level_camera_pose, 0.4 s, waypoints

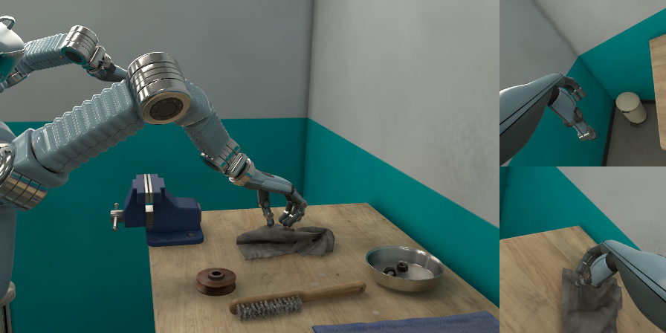R 80 469 1191, 0 100 0, 90 0 44, 18, tips 16 72 127, 25 106 127, 7 106 127, -11 107 123, -28 110 106. L -290 260 1386, 0 100 0, -59 0 -80, 89, tips 16 -35 127, 25 -140 127, 6 -140 127, -11 -141 122, -28 -142 107. Camera 500, 1 27 96, 100 -3 0
R520617548500600500590500544018t500500500i500500500m500500500r500500500l500500500 L427565596500600500441500420089t500500500i500500500m500500500r500500500l500500500

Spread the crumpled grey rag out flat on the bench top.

R519622548500600500589500546017t500499501 L435570592500600500432500427061t500491500i500520500m500520500r500520500l500520499
